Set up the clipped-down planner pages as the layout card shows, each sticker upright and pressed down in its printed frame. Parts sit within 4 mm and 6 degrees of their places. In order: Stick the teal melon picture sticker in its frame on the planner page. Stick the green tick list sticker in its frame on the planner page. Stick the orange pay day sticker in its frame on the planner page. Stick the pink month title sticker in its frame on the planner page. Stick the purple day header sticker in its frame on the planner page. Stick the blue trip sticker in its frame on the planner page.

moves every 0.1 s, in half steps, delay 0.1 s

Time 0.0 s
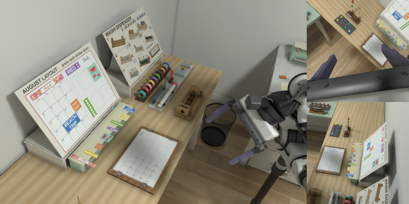C540 R553627363437578500456464583110e616646305

hold
R493500511498504500500e502488500
R478502529496508501500e504472501
R461506549494514503500e510454501
R447510568491520507500e513432508
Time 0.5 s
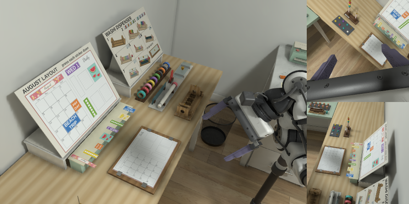C540 R550628367437577501460466585110e616643305

R437518579491522507500e491434511
R435526582491524507500e452456514
R435536582491526507500
R437542581489526509500
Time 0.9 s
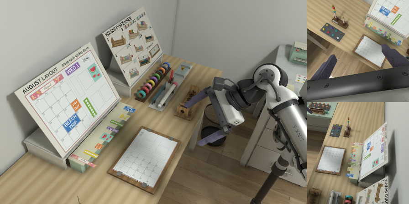C540 R537632383434575506475471592110e613630308

R439546579489526509500
R442552577489526509500
R444558575491526507500
R446562574491524507500
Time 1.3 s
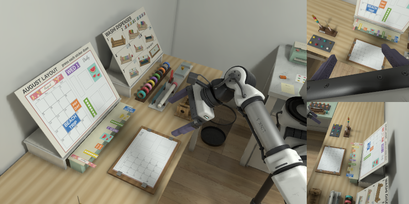C540 R524642399432572512494478597110e597628312

R447564570489524509500
R449568568489526509500
R451572566491526507500
R451576564491526507500
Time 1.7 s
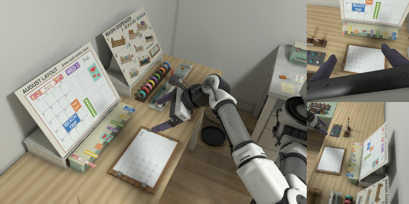C540 R513656414432570519513486598110e582630317

R454578561489526509500
R456580559489524509500
R461574555491522507500
R466566548491520505500
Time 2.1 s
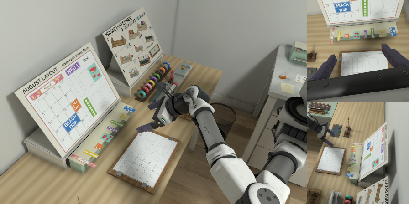C540 R503673426432569526531495595110e570637324

R473552535493516505500
R483536524496512503500
R490522513498506502500
hold
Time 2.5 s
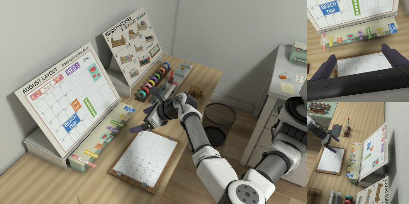C540 R498683433433568530541500591110e563642329

hold
hold
R488518498500500500460
R474538497500500498460
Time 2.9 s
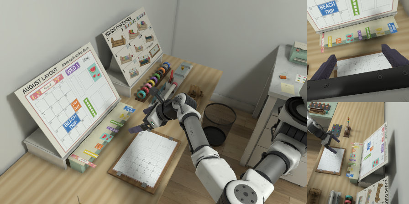C540 R498683433433568530541500591110e563643329

R454556498499500496460
R437562500
R425564504499500496460e472526529
R421562506499500496474e469520534
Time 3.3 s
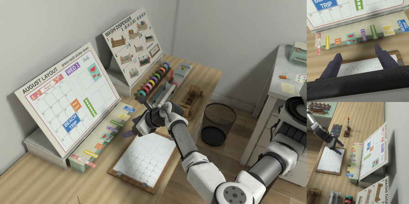C540 R487695433435570529541500591073e560649332

R426552511499500496500
R438542512498500498500
R454528512
R469518508498500500500
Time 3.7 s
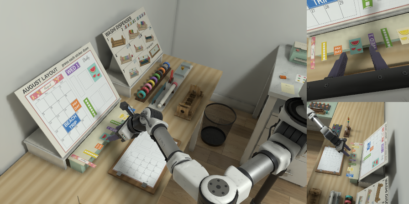C540 R472706435437572529541500591055e553653339

R483508504
hold
hold
hold
R494510503
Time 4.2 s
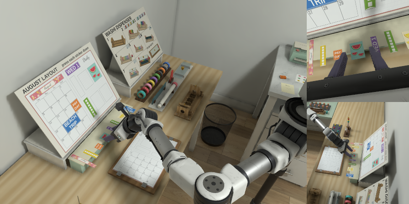C540 R469708436437573528541500591055e551655342

R487518506
R485522508
R489516507
R496508503502502500500
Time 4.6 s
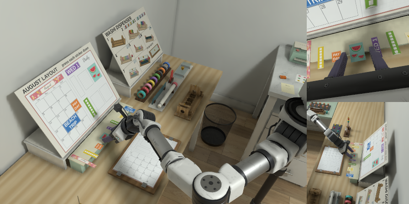C540 R467711437437573528541500591055e550657344

hold
R498502498500500500500
R500502500500500500481
hold
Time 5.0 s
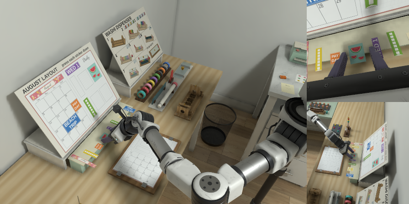C540 R466712437437572529542500591055e550658344

hold
hold
hold
hold
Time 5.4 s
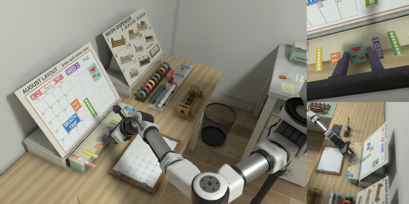C540 R466712436437572529541500591038e550658344

hold
hold
hold
R500492500
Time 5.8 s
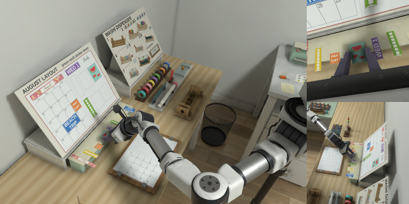C540 R466712437437572529542499591036e550658344

R504484499
R518476498
R534476500
R555480511498500498500
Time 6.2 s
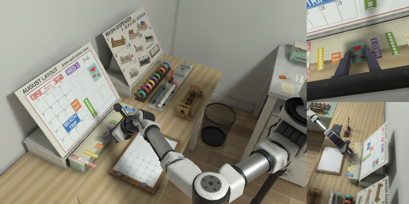C540 R468709437437572529542499591036e551656343

R574486520e505482493
R585496527499500496500
R587506529499500496500
R587514531499500496500
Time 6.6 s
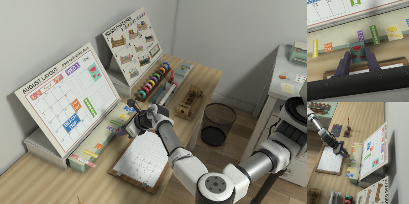C540 R482706441438573528542500591036e552653341

R587520531499500496500
R585528529497500496500
R581534527497500496500e488516519
R568538521499500496500
